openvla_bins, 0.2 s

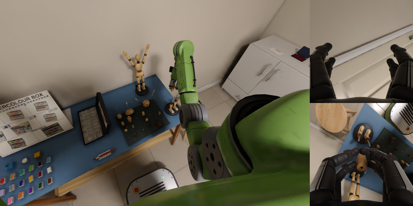R 130 -105 785, 0 56 83, -45 74 -50, 0, tips 18 -10 143, 18 4 142, -18 19 146, -18 -18 146. L -600 -93 -125, -89 31 33, 46 66 59, 125, tips 18 70 147, 18 -70 146, -18 -70 147, -18 70 147. Base. Head -23 56. Camera 1585, 0 -56 -83

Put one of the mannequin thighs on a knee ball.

138 128 123 128 128 130 0 128 128 128 128 128 128 128 128 128 128 128 128 129 128 128 128 128 128 251 128 128 128 128 128 128 128 128 128 128 128 128 128 128 128 128 128
